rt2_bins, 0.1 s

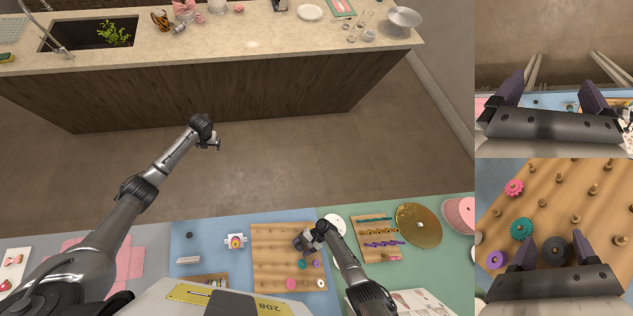R 144 -328 41, -62 51 -60, 64 77 0, 62. L 543 202 273, 0 0 -100, 0 -100 0, 94. Base. Camera 215 8 1003, 36 5 -93, 15 -99 0

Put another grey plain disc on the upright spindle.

0 128 128 128 128 128 128 136 128 128 128 128 128 128 0 128 128 128
